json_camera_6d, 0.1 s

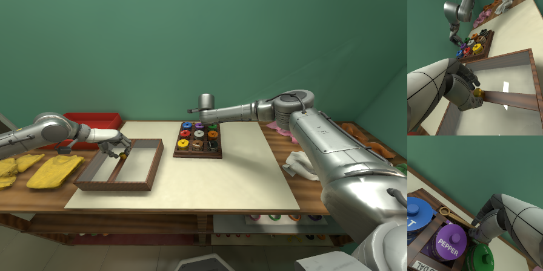R 17 -89 851, 9 68 73, 1 -73 68, 1, tips 17 39 134, 17 63 136, 7 49 68, -11 46 60. L -361 78 595, 5 72 69, -81 43 -40, 26, tips 15 -29 134, 26 -72 135, 7 -71 136, -11 -43 71. Base. Camera 560, 0 -74 -67
{"right": {"position": [0.017, -0.089, 0.851], "rotation": [-0.996, 0.053, 0.078, 0.015, -0.730, 0.683], "gripper": 0.001, "thumb": [0.017, 0.039, 0.134], "index": [0.017, 0.063, 0.136], "middle": [0.007, 0.049, 0.068], "ring": [-0.011, 0.046, 0.060]}, "left": {"position": [-0.361, 0.078, 0.595], "rotation": [0.583, 0.543, -0.605, -0.812, 0.430, -0.396], "gripper": 0.026, "thumb": [0.015, -0.029, 0.134], "index": [0.026, -0.072, 0.135], "middle": [0.007, -0.071, 0.136], "ring": [-0.011, -0.043, 0.071]}, "base": [0.000, 0.000, 0.000]}

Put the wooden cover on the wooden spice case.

{"right": {"position": [0.017, -0.088, 0.851], "rotation": [-0.996, 0.053, 0.078, 0.014, -0.730, 0.683], "gripper": 0.002, "thumb": [0.017, 0.037, 0.134], "index": [0.018, 0.062, 0.135], "middle": [0.007, 0.048, 0.068], "ring": [-0.011, 0.046, 0.060]}, "left": {"position": [-0.362, 0.086, 0.602], "rotation": [0.583, 0.544, -0.604, -0.811, 0.430, -0.396], "gripper": 0.009, "thumb": [0.017, -0.039, 0.134], "index": [0.026, -0.065, 0.135], "middle": [0.007, -0.063, 0.136], "ring": [-0.011, -0.043, 0.071]}, "base": [0.000, 0.000, 0.000]}
